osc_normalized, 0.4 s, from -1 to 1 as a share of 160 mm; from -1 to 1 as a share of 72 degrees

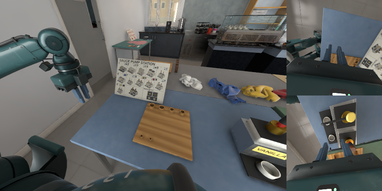R 419 -490 319, 0 0 -100, 100 -4 1, 42. L 327 352 260, 0 0 -100, 100 -4 0, 17. Base. Camera 111 26 519, 74 24 -63, 30 -95 0

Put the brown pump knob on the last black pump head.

[-0.252, 0.324, 0.068, 0.000, 0.000, 0.000, 0.24, 0.000, 0.000, 0.000, 0.000, 0.000, 0.000, 0.68, 0.000, 0.000, 0.000]
